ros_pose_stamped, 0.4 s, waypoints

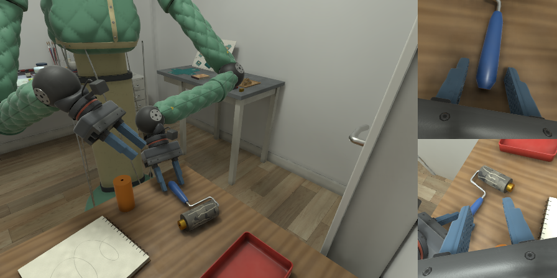R 763 -14 190, 46 62 -64, 80 -60 0, 38. L 720 83 18, 64 9 -76, 14 -99 0, 46. Base. Camera 1247 -83 472, -77 42 -48, 46 89 3
right_pose: {position: {x: 0.7627, y: -0.0140, z: 0.1902}, orientation: {x: -0.810, y: -0.405, z: -0.379, w: 0.191}}
right_gripper: {position: 0.0384}
left_pose: {position: {x: 0.7203, y: 0.0826, z: 0.0179}, orientation: {x: -0.937, y: -0.064, z: -0.343, w: 0.025}}
left_gripper: {position: 0.0459}
base: {forward: 0.0000, left: 0.0000, turn_left: 0.000}

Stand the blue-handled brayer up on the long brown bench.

right_pose: {position: {x: 0.7627, y: -0.0140, z: 0.1903}, orientation: {x: -0.810, y: -0.405, z: -0.378, w: 0.191}}
left_pose: {position: {x: 0.7205, y: 0.0828, z: 0.0179}, orientation: {x: -0.938, y: -0.067, z: -0.340, w: 0.026}}
left_gripper: {position: 0.0184}
base: {forward: 0.0000, left: -0.0004, turn_left: 0.001}
